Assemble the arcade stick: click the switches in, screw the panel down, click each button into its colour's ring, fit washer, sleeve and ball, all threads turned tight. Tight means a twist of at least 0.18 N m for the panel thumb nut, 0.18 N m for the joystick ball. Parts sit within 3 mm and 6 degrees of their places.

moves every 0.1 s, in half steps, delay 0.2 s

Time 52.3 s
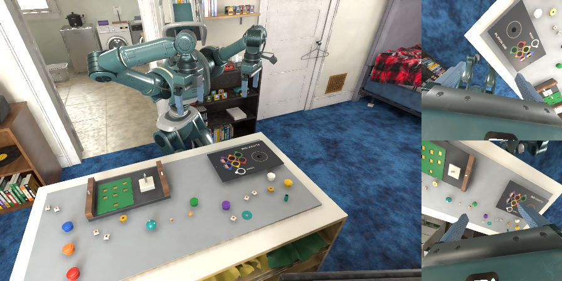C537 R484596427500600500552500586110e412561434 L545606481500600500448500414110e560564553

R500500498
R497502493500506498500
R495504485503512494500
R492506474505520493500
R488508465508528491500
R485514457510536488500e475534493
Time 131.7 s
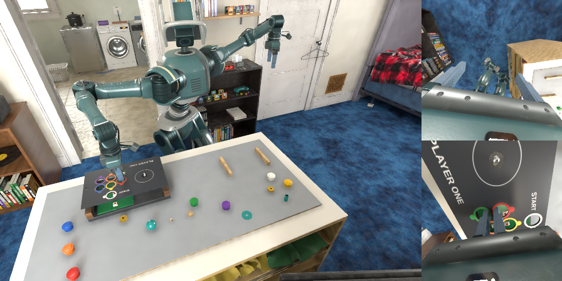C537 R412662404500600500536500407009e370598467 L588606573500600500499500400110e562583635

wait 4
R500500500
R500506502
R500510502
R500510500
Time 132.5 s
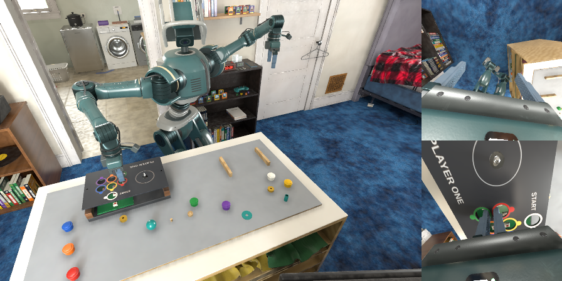C537 R412663405500600500536500407009e370598467 L588606573500600500499500400110e562583635

R500508500
R500510500
R502510500
R502510500
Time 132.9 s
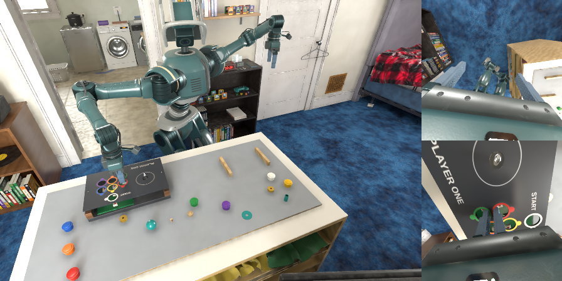C537 R412665405500600500536500407009e371598466 L588606573500600500499500400110e562583635

R500510500
R500510500
R500510500
R500512500
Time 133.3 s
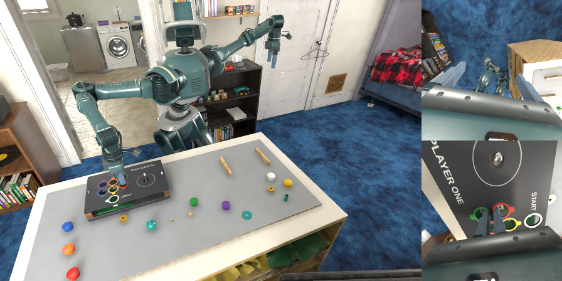C537 R412668405500600500536500407009e371598466 L588606573500600500499500400110e562583635

R500500500
hold
hold
hold
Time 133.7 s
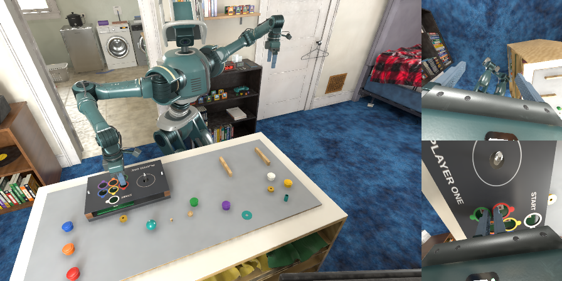C537 R412668405500600500536500407009e371598466 L588606573500600499499499400110e562583635

hold
hold
R500500500500500500515
hold
hold
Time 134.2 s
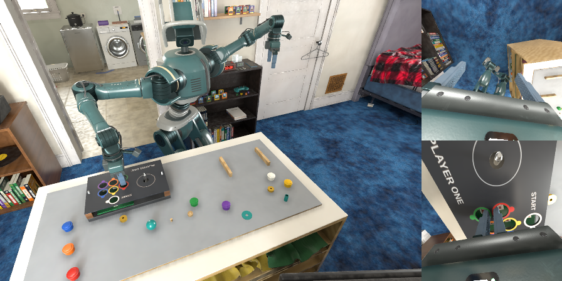C537 R412668405500600500536500407009e371598466 L588606573500600500499500400110e562583635

hold
R500498500
R500486500
R504470501500500500512
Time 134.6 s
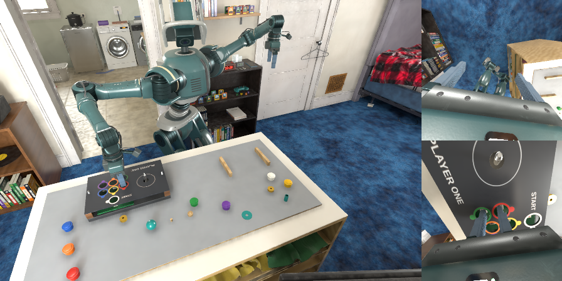C537 R412668405500600500536500407024e371598466 L588606573500600500499500400110e562583635

R524450500500494500500
R549436499500488500500e508496477
R582436498500484500500e519498453
R604446498500484500500e528498434
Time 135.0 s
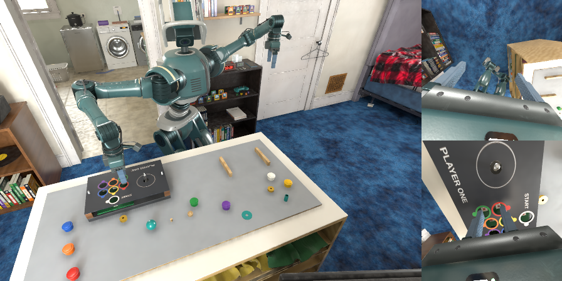C537 R414662405500600500537500407036e371596466 L588606573500600500499500400110e562583635

R620470499502482500500e542504414
R629492497502480500500e554510404
R633508497500480500500
R633516497500480500500
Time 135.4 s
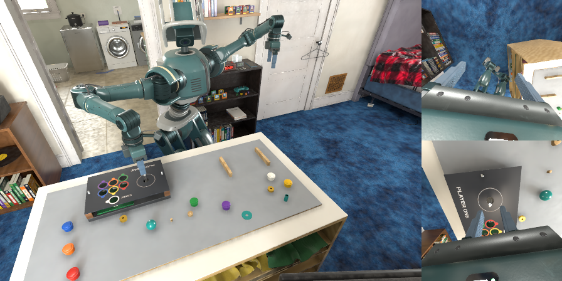C537 R434651404500600500548500412036e377596453 L588606573500600500499500400110e562583635

R631520497500478498500
R631522497500476498500
R631522497500476498500
R631522497500476500500
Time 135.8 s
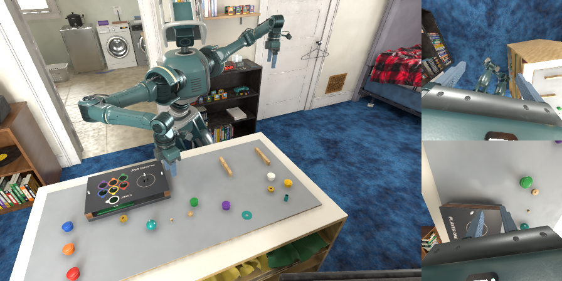C537 R465654404500600500562500422036e393599432 L588606573500600500499500400110e562583635

R631522497500476500500
R631522497498476498500e620520454
R631522497498476498500
R631520495498476498500
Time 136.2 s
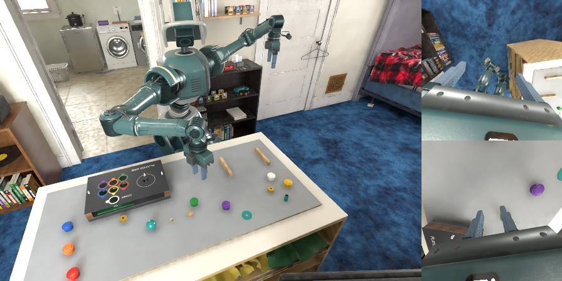C537 R493659403499600501575501434036e416605418 L588606573500600500499500400110e562583635

R631524497500478500500
R631522495498478500500
R631522495498478498500
R629522495498480498500
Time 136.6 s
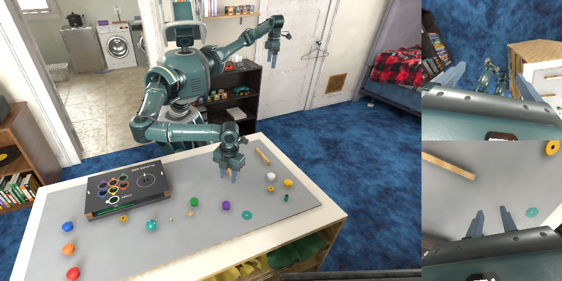C537 R517663402500600501584501446036e443609413 L588606573500600500499500400110e562583635

R621520495498482498500
R613518494498482498500
R592516494498484500500
R572516495498486500500
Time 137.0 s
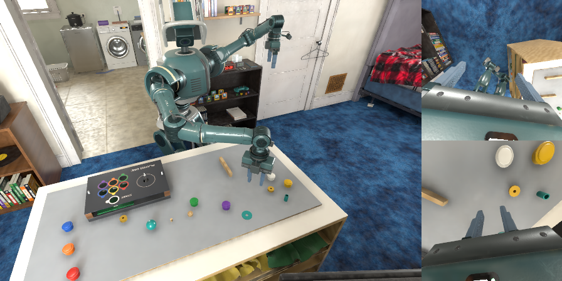C537 R547668402500600500592500460036e470612418 L588606573500600500499500400110e562583635

R544518494
R519520495
R503516496
hold
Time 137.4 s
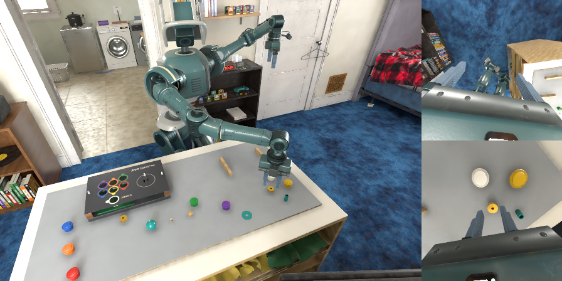C537 R560671402499600500594501467036e489613428 L588606573500600500499500400110e562583635

hold
hold
hold
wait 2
R500510500
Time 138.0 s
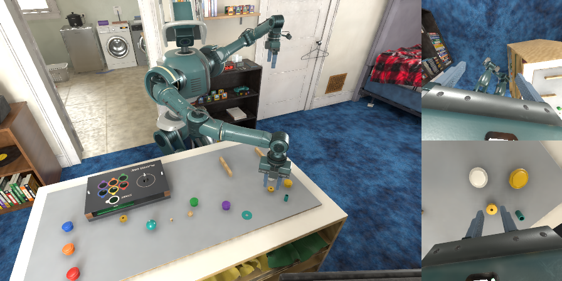C537 R560673401500600500594500467036e490613428 L588606573500600500499500400110e562583635

R500520500
R500524500
R502518500
R502510500
hold
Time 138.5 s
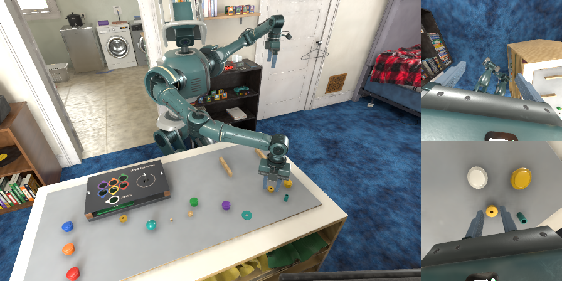C537 R560676401500600500594500467036e490615429 L588606573500600500499500400110e562583635

hold
R500500500500500500464
hold
hold
hold
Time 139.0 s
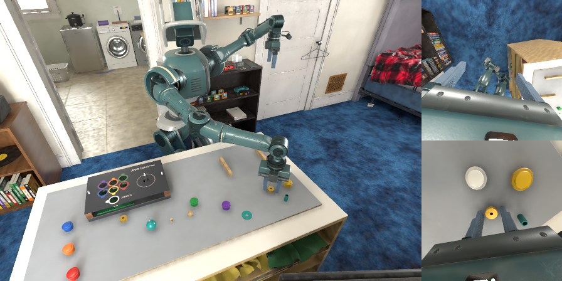C537 R560677401500600500594500467036e491615429 L588606573500600500499500400110e562583635

hold
hold
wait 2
R500490500
R500476500
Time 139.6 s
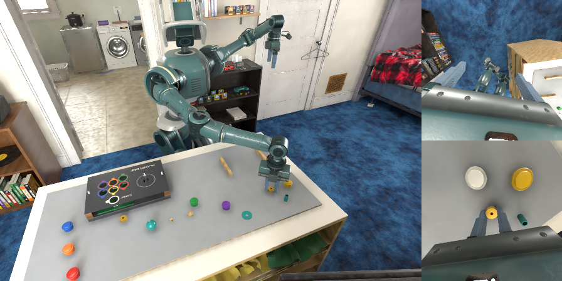C537 R560677401500600500594500467023e490615429 L588606573500600500499500400110e562583635

R500458500
R500448500
R500454500
R500470500
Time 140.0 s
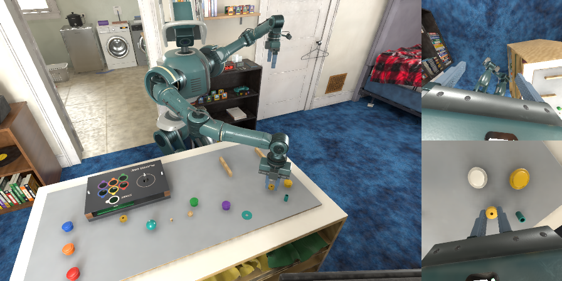C537 R560674401500600500594500467023e490613428 L588606573500600500499500400110e562583635

R500486500
hold
hold
hold
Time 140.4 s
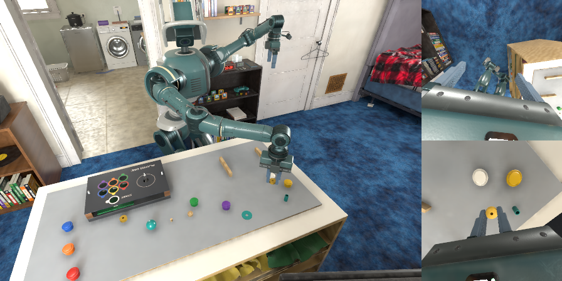C537 R560666401500600500594500467023e490610427 L588606573500600500499500400110e562583635

B499499500
B496495500
B493490500
B489484499
B485479499
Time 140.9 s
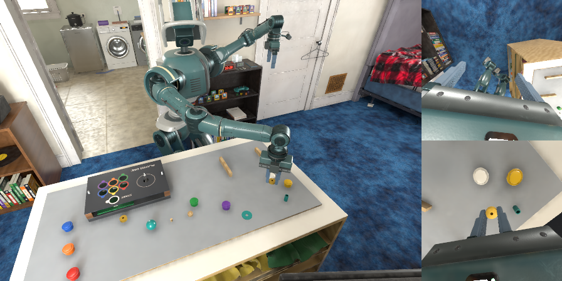C537 R559666401500600500594500467023e489610427 L586606572500600499499499400110e561583635

B481474499
R498498500 B478470499
B476467499
B474465499
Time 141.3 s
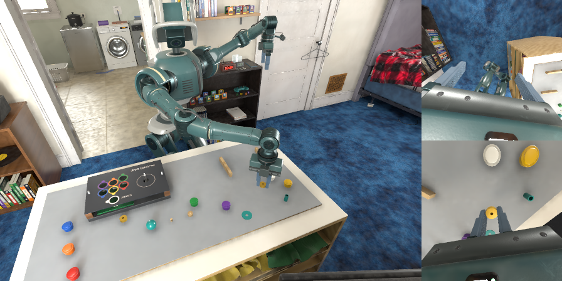C537 R550666397500600500594500467023e479610423 L578606568500600499498499400110e552583631

B473463499
B473462499
B473462499
B474464499
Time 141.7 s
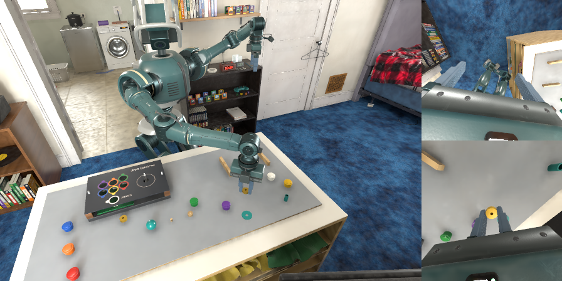C537 R530666389500600500594500467023e462610416 L559606560500600499498499400110e536583623

B475465499
B476468499
B478471499
B482475499
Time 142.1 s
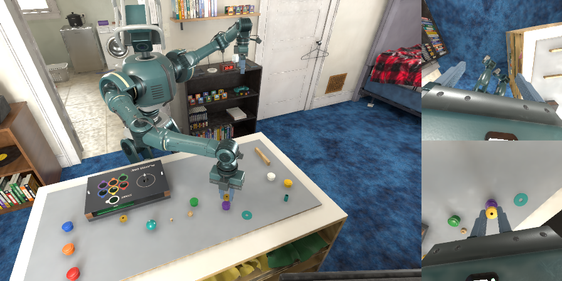C537 R513666381500600500594500466023e444610409 L541606552500600500498500400110e519583616

B485479500
B489484500
B492490500
hold
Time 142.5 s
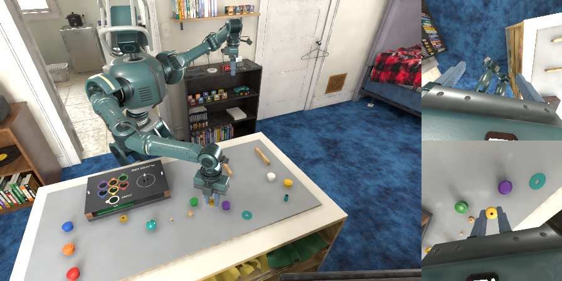C537 R502666377500600500594500466023e431610403 L531606547500600500497500400110e506583610

hold
hold
hold
hold
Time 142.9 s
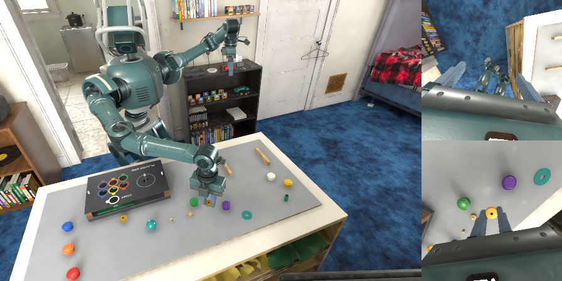C537 R499666376500600500594500466023e428610402 L528606547500600500497500400110e503583609

hold
hold
R488498510500476500500
R474494522500450500500
R451490536500432500500
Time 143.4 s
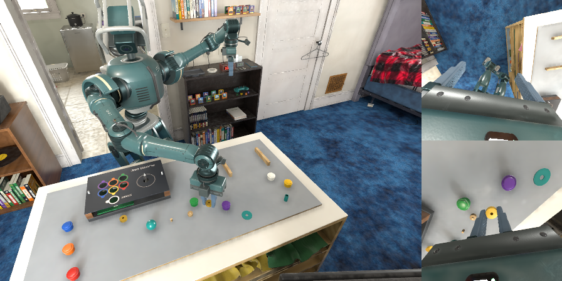C537 R499666376500600500594500466023e428610402 L528606547500600500497500400110e503583609

R434486552502426500500
R416482567502420500500
R406480579502414500500
R397478584500412500500
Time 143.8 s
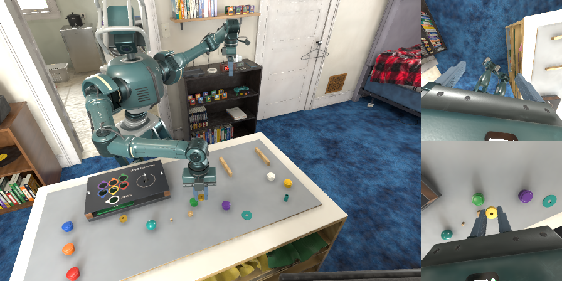C537 R490664382500600499600500509023e415610395 L528606546500600500497500400110e503583609

R394478586502410502500
R399480582502412502500
R406482577502416502500
R418490565502424500500
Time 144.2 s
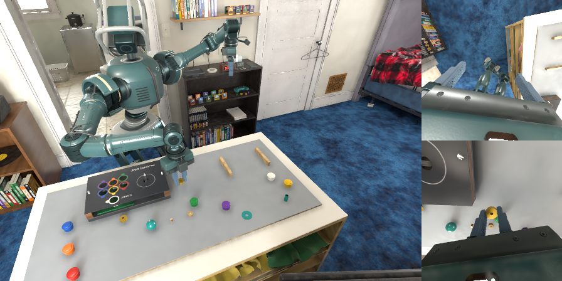C537 R469659399501600499575500566023e394609389 L528606547500600499497500400110e503583609

R434498552502434500500
R460510534502458500500
R481518517500482502500
R495516505
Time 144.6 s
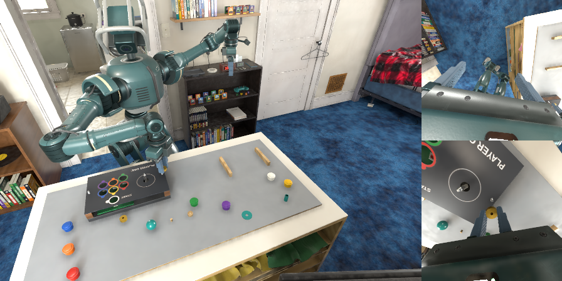C537 R452657413500600500529500596023e381608388 L528606547500600500497500400110e503583609

R500506502500500500500
R500500500
hold
hold
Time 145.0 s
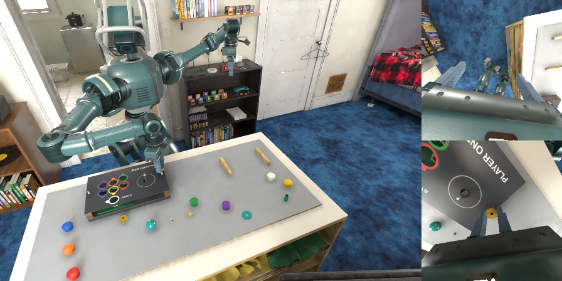C537 R450660415500600500521500598023e379609388 L528606546500600500497500400110e503583609

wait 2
R502500498
R503500496500504500500
R505502495
R503506496
